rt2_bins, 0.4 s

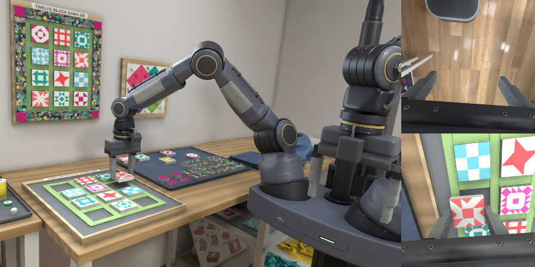R 412 -553 59, -1 0 -100, 100 2 -1, 56. L 415 163 229, 0 0 -100, 0 100 0, 110. Base. Camera 955 332 421, -70 -69 -19, -71 70 9

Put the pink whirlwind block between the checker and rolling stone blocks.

0 138 131 124 128 128 128 137 128 128 128 128 128 128 0 128 128 128
